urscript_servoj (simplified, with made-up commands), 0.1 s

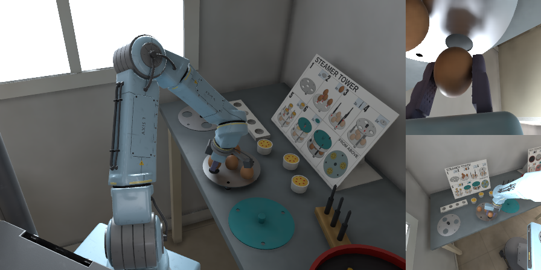R joints -31 40 -55 124 -99 -64 27, 474 -17 59, 6 27 -96, -97 -21 -12, 40. Torso joints 515. Base. Camera -368 -338 862, 73 31 -60, 41 -91 2
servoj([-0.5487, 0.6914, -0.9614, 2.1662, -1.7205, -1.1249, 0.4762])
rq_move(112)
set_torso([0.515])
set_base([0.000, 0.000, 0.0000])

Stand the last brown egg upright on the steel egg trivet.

servoj([-0.5289, 0.7078, -0.9384, 2.1799, -1.6856, -1.1077, 0.4268])
rq_move(128)
set_base([0.000, 0.000, -0.0003])
